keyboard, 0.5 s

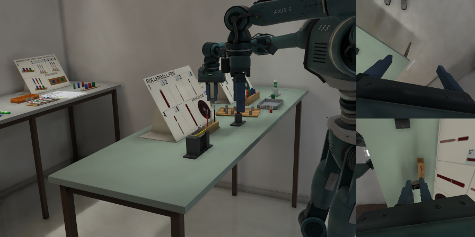R 133 378 1676, 0 100 0, -95 0 32, 19. L 148 236 996, 0 100 0, -8 0 -100, 110. Base. Camera 543, -1 27 96, 100 4 0

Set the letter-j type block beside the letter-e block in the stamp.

R> a44 f12 s127 e6 x19
